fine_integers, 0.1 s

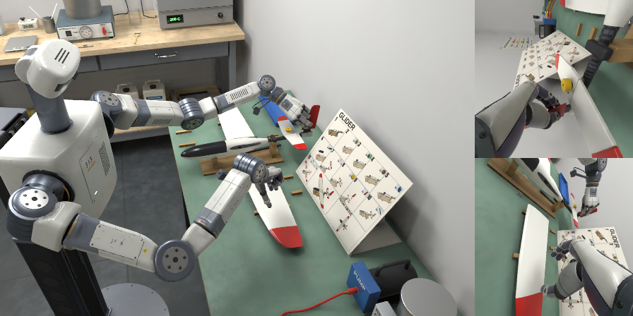R 616 122 118, 34 -6 -94, 15 99 -1, 64, tips 15 7 125, 23 86 125, 6 86 125, -10 40 66, -21 39 60. L 747 522 138, 74 20 -64, -34 94 -10, 0, tips 15 -40 124, 24 -54 126, 6 -55 125, -10 -42 56, -22 -41 51. Base. Camera 600 -806 1000, -8 78 -62, 100 9 -1
61575,12204,11778,2045,27849,-504,6368,1508,728,12451,2347,8614,12537,615,8578,12504,-973,4004,6575,-2141,3896,5980,74681,52240,13755,-4435,22271,712,0,1492,-3982,12433,2429,-5398,12564,565,-5466,12487,-1040,-4226,5620,-2190,-4135,5138,0,0,0

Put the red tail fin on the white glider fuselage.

61582,12205,11774,2046,27847,-508,6372,1515,708,12452,2343,8604,12535,611,8583,12500,-976,3962,6552,-2100,3901,5897,74612,51973,13510,-4179,22084,1207,0,1721,-6166,11480,2168,-4301,12144,528,-4604,12036,-1061,-4248,5600,-2111,-4047,5210,-10,-2,0
